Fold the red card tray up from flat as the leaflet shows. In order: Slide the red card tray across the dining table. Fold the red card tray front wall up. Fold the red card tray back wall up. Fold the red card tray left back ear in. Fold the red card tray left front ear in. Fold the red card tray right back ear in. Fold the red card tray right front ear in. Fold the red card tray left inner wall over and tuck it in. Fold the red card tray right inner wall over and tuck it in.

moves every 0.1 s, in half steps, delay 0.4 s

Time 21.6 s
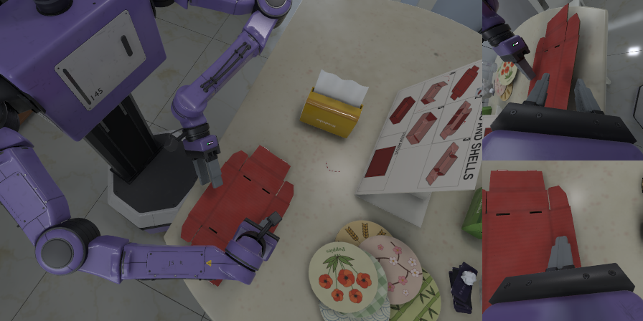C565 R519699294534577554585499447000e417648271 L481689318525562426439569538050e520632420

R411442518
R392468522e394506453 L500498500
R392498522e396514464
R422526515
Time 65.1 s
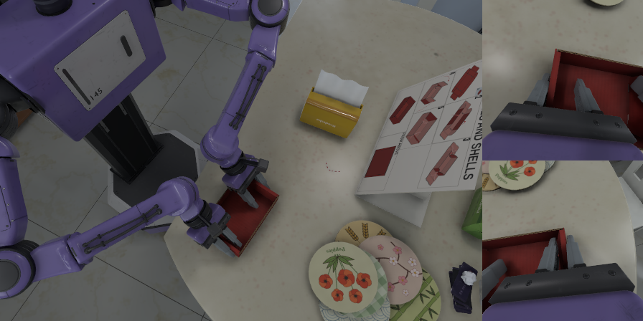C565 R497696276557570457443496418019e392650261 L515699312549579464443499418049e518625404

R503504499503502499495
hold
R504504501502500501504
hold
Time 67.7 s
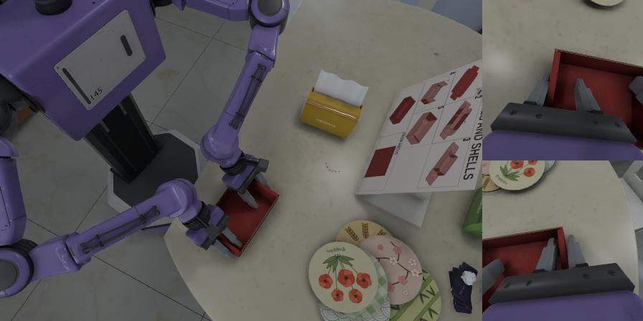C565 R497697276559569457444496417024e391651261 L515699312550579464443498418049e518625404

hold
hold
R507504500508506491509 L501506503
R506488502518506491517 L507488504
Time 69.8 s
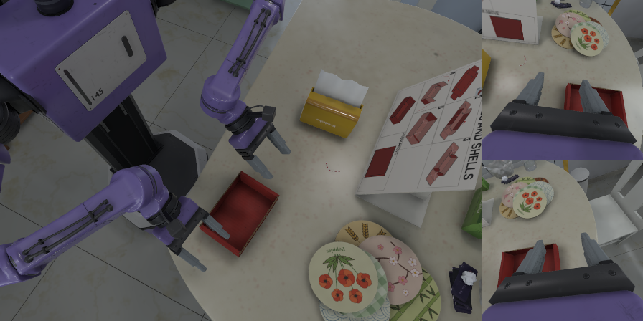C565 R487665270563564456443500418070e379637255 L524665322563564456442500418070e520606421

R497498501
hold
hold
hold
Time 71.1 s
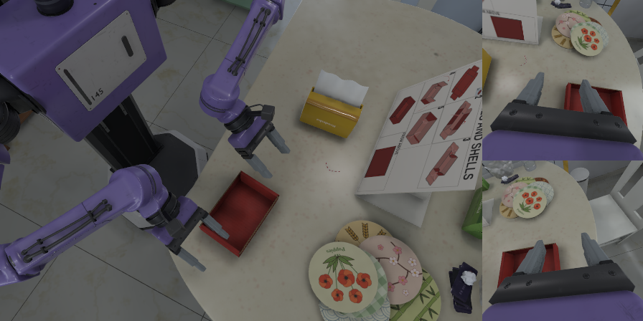C565 R486664271563564456443500418070e378637255 L523664323563564456442500418070e520606421

done
